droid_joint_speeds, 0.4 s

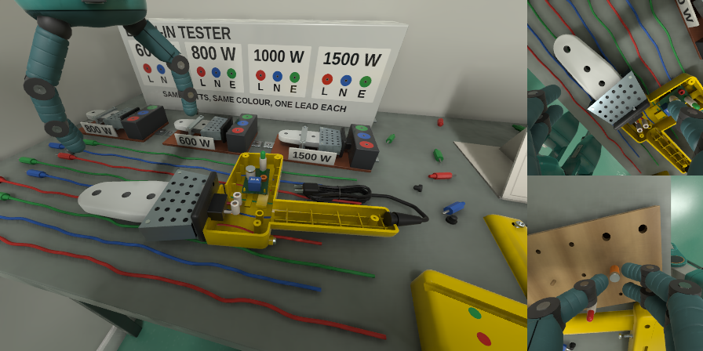R joints 99 99 -123 122 -86 48 44, 312 -385 56, 0 12 -99, -99 15 2, 13, tips 0 -16 145, 12 15 146, -12 15 147. L joints 90 74 -82 123 -86 78 31, 374 216 148, -1 0 -100, 80 -60 0, 110, tips 0 64 146, 12 -63 147, -12 -63 147. Torso joints 482. Base. Head 14 40. Camera 191 20 248, 75 18 -64, 23 -97 0

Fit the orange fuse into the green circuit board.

[-0.03, -0.03, 0.00, -0.02, -0.02, -0.04, 0.01, 0.89, 0.000, 0.000, 0.000, 0.000, 0.000, 0.000, 0.000, 0.000, 0.000, 0.00, 0.00, 0.00, 0.00, 0.00, 0.00, 0.00, 0.13, 0.000, 0.000, 0.000, 0.000, 0.000, 0.000, 0.000, 0.000, 0.000, 0.000, 0.000, 0.000, 0.000, 0.00, 0.00]
